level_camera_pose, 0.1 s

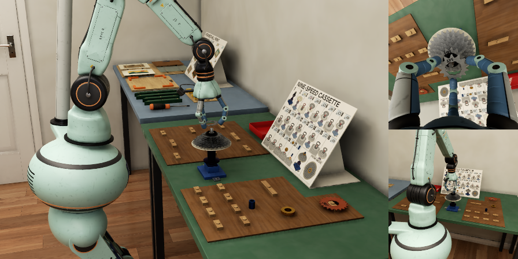R 48 531 1581, 9 100 -2, 56 -3 83, 56, tips 0 -35 147, 31 18 146, -32 19 146. Base. Camera 718, 0 33 94, 100 1 0
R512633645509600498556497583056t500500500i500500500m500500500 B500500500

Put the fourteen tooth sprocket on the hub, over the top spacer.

R513637644510599497556497583041t500503499i497498499m503498499
